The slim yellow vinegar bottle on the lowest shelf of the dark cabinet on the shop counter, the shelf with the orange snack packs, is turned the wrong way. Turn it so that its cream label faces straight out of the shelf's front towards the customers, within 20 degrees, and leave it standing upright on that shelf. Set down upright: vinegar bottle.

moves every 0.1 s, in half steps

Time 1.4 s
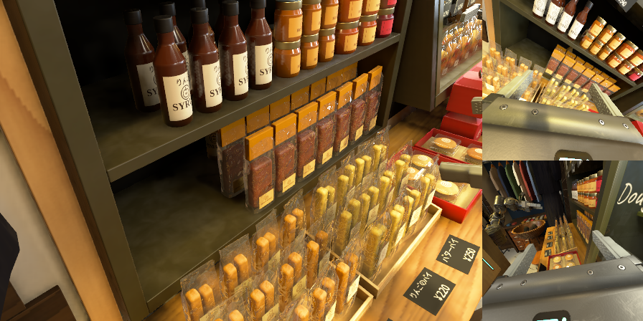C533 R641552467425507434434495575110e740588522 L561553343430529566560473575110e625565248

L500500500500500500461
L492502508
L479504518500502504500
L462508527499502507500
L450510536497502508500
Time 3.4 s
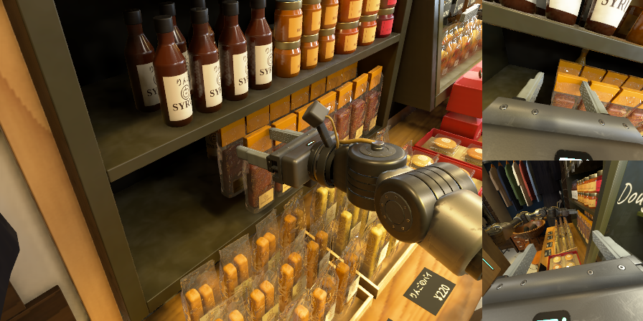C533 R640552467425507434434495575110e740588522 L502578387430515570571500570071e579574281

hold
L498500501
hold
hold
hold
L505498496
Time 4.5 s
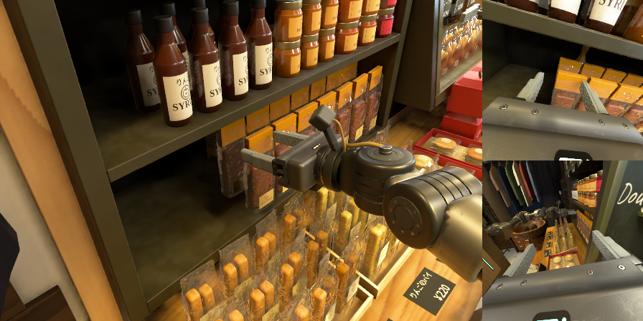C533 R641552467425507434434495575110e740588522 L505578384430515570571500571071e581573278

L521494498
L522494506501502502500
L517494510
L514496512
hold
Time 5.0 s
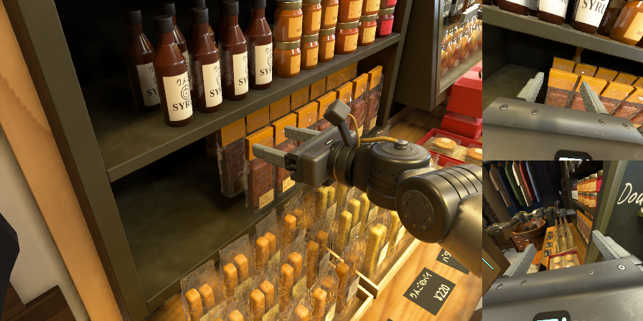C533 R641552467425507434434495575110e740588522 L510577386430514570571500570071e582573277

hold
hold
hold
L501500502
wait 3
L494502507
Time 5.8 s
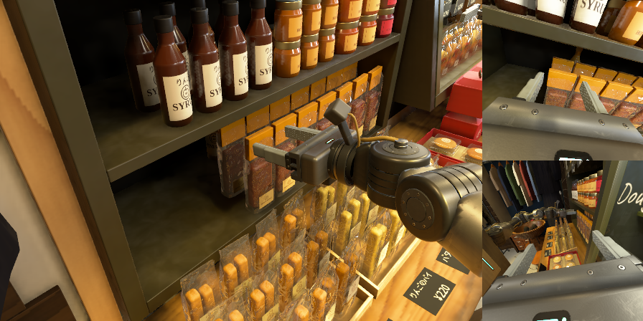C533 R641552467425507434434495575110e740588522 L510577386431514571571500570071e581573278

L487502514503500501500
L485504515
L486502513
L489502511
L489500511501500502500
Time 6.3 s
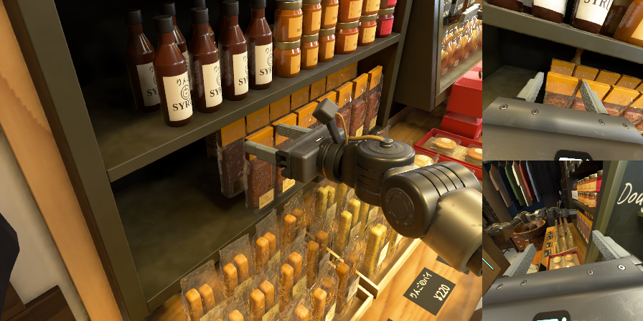C533 R641552467425507434434495575110e740588522 L506578390430513571571500570071e579574281

L492502508
L494502507
hold
hold
L500500500500500500460
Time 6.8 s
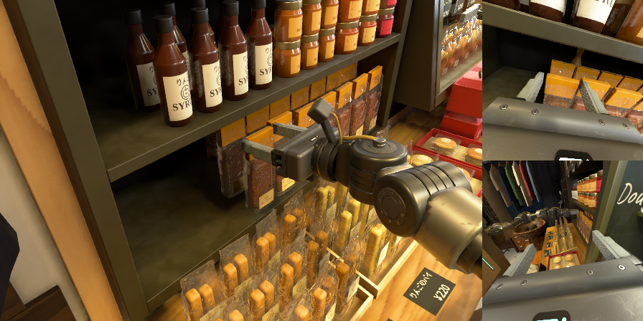C533 R641552467425507434434495575110e740588522 L505578391430512571571500570071e578575283

L500500500500500500460
L500500500500500500460
L500500500500500500490
L500498500500500500490
L500492500500500500490
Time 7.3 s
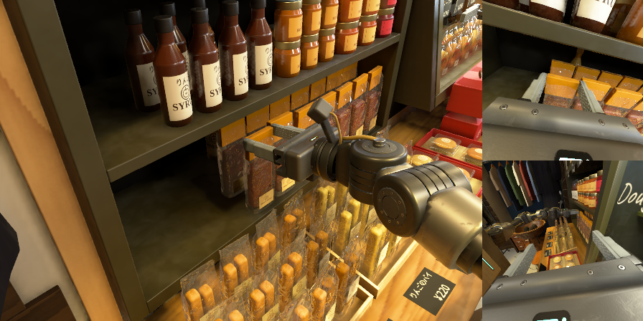C533 R641552467425507434434495575110e740588522 L505578391430512571571500570061e577575283

L500486500
L503484497
L507484495
L508490492
L506496493
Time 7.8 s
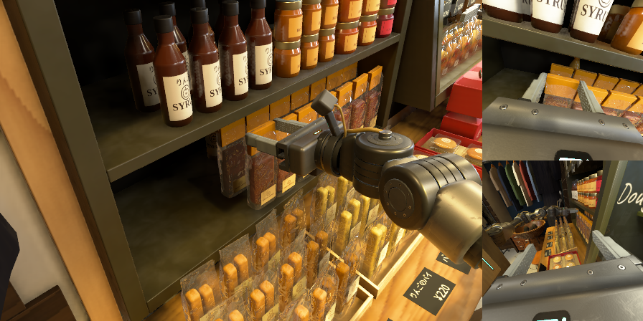C533 R641552467425507434434495575110e740588522 L506575390430512571571500570061e578574282

L505500496
L502500499
hold
hold
L489500494
L474500485500498500500
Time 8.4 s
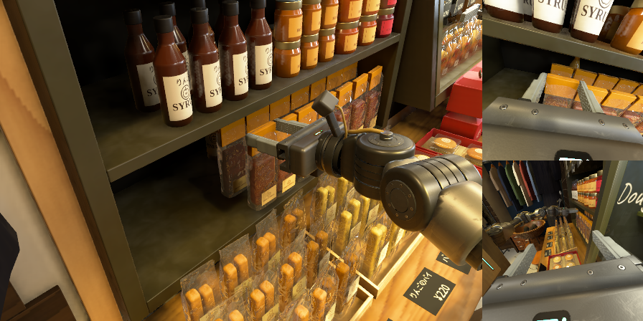C533 R641552467425507434434495575110e740588522 L505575389431512571571500570061e578574282

L462500477
L451500471500498500500
L442498466500496500500
L434498463500496500500
L428500459501496502500
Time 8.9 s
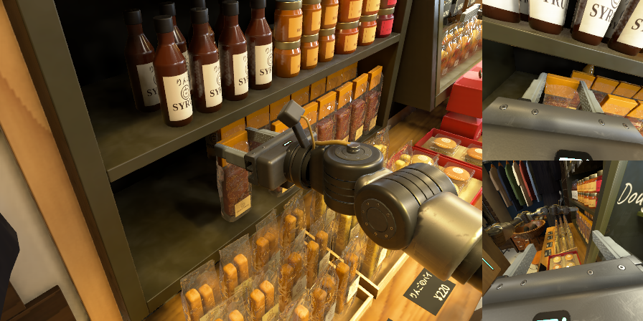C533 R641552467425507434434495575110e740588522 L491575381429513569570500572061e578574282

L425500458501496502500
Re500502500 L423498457500494500500e488496518
L425498456500494500500
L427496457
L431502460500496500500
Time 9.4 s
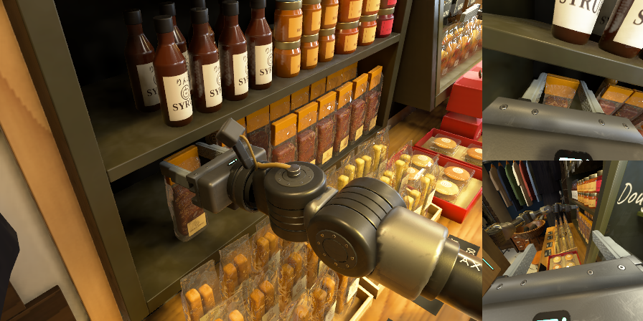C533 R641552467425507434434495575110e740589522 L471574370427512567567500574061e574574288

L437500464500496500500
L445500469500496500500
L459500476500496500500
L471504482
L485508489
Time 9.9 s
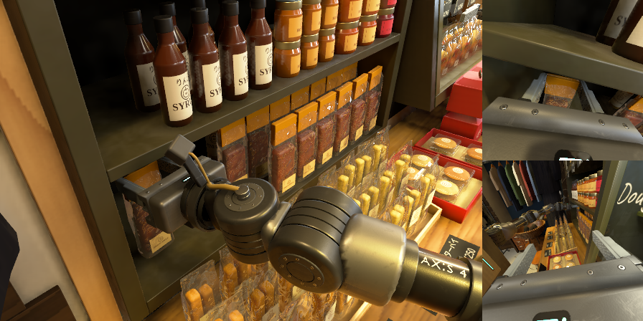C533 R641552467425507434434495575110e740589522 L458575362425512565565500576061e570575296

L494512496
L499512498500498500500
L500510500500500500510
L502504499500500500500
hold
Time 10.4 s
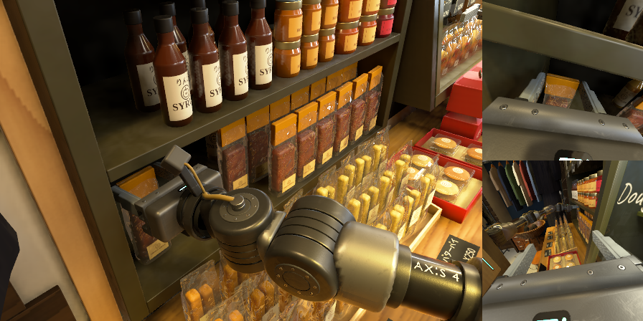C533 R640552467425507434434495575110e740589522 L457578362425512565565500576071e570575296

hold
L500498500
L500490500
L501480502
L506474498
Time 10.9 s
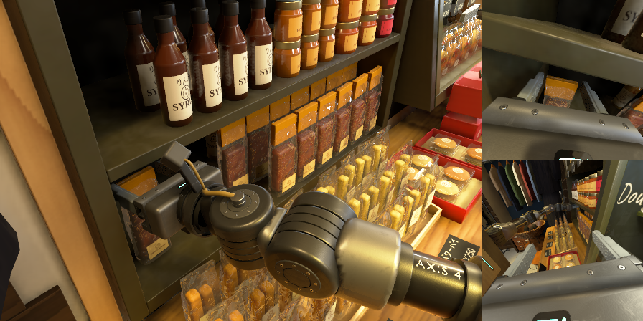C533 R640552467425507434434495575110e740589522 L457576362425512564565500576071e570575296

L511478491
L522484480497500499500
L534490477497500497500
L548496486498502496500
L560502503
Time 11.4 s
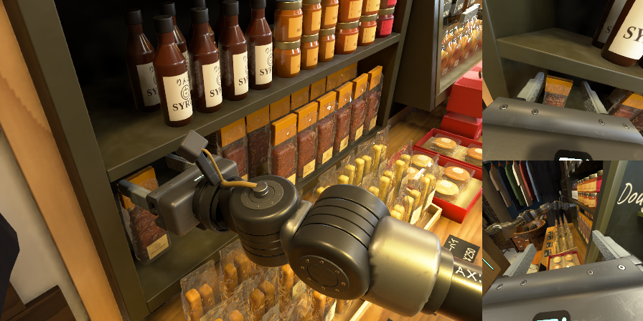C533 R641552467425507434434495575110e740589522 L465572358425514564565500576071e574573288

L567506519500504500500
L572508532500506500500
L580508540500506500500
L584508545500506500500
L583508552501506502500
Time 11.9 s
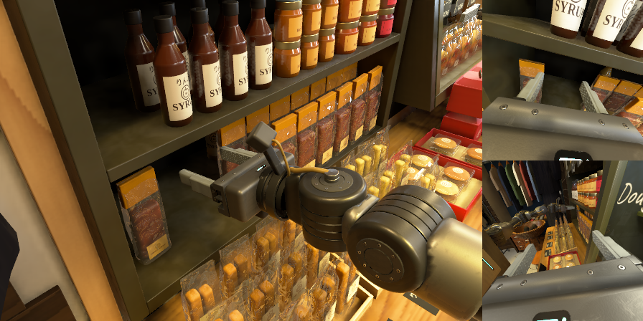C533 R641552467425507434434495575110e740589522 L485574366427514567568500573071e582572277

L578508556500506500500
L575508559500506500500
L574508562
L571508559500504500500
L566506559
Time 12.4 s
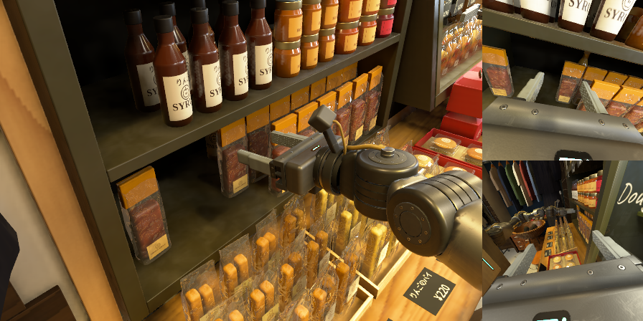C533 R641552467425507434434495575110e740589522 L505576382430514570571500571071e582572277

L560502555
L555502553
L548502547
L539502540
L530500531
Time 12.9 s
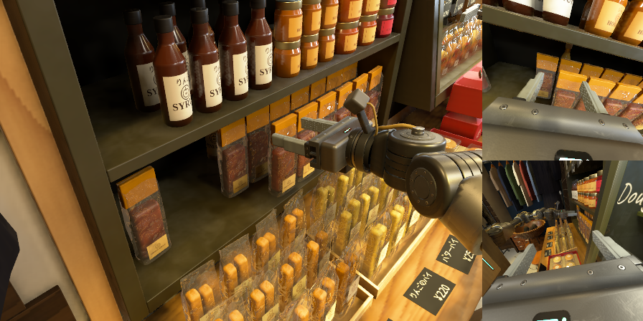C533 R641552467425507434434495575110e740589522 L519577395430514570571500570071e578574282

L523500523
L514500512
hold
hold
L492500508
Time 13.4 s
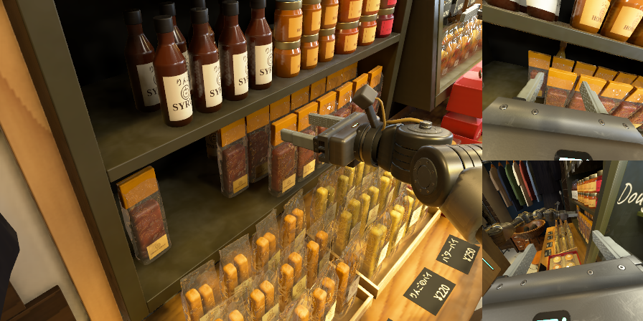C533 R641552467425507434434495575110e740589522 L522577398430514570571500570071e576575284

L487502514e491498515
L486502517503500501500e491498515
L487500514
L488502512
L491502510
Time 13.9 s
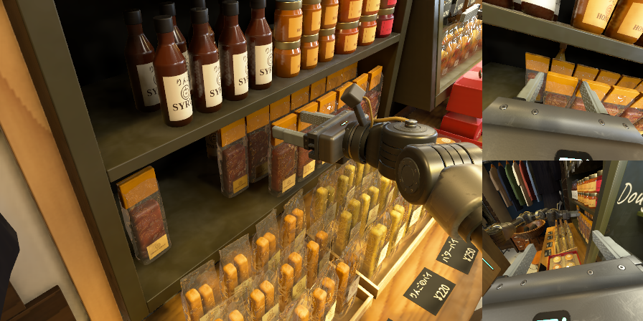C533 R641552467425507434434495575110e740589522 L519578402430513571571500570071e574575288

L493502509
L494500507501500502500
L497500503
hold
hold
L500500500500500500460
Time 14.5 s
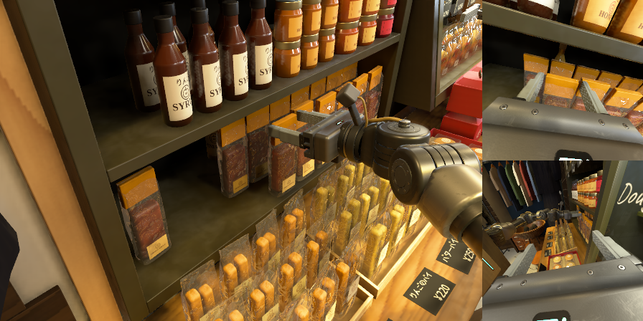C533 R641552467425507434434495575110e740589522 L517578403430512571571500570071e573575289

L500500500500500500460
L500500500500500500460
L500500500500500500460
L500498500500500500490
L500494500500500500490
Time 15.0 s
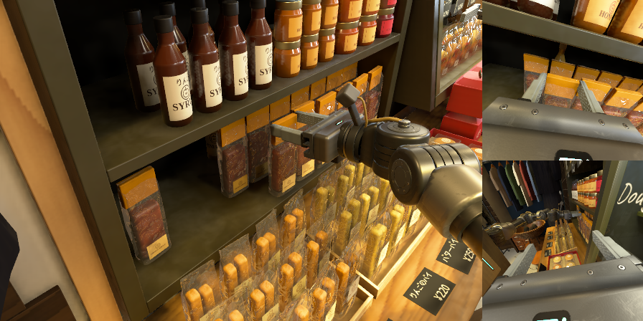C533 R641552467425507434434495575110e740589522 L517578403430512571571500570061e573575289

L502486499500500500490
L503484497
L505484496
L507490495
L508496492
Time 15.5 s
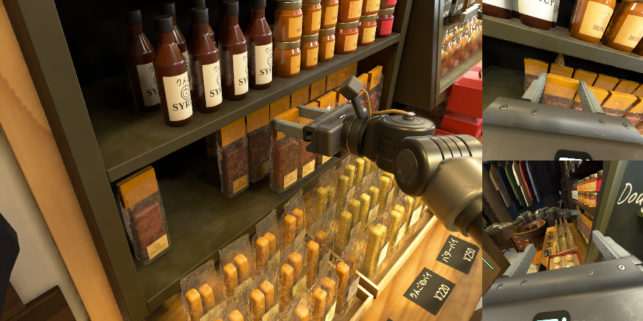C533 R641552467425507434434495575110e740589522 L518575403430512571571500570061e574574289

hold
hold
hold
L490500491
L479500481
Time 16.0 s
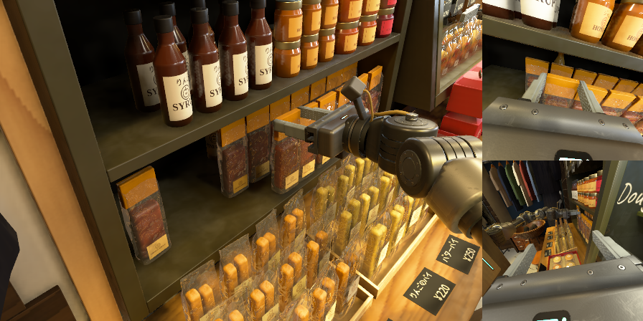C533 R641552467425507434434495575110e740589522 L518575401430512571571500570061e574574288

L467498473500498500500
L457498466
L448498459500498500500
L443500453500496500500
L438500451
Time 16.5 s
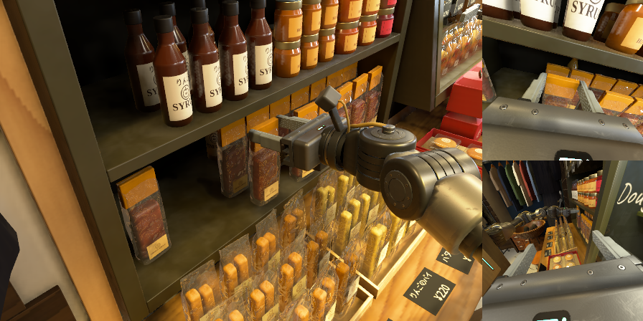C533 R641552467425507434434495575110e740589522 L506575392429512569570500572061e577574284

L433500450500496500500
L428500459500496500500
L425500467500496500500
L425500473500494500500
L430498473
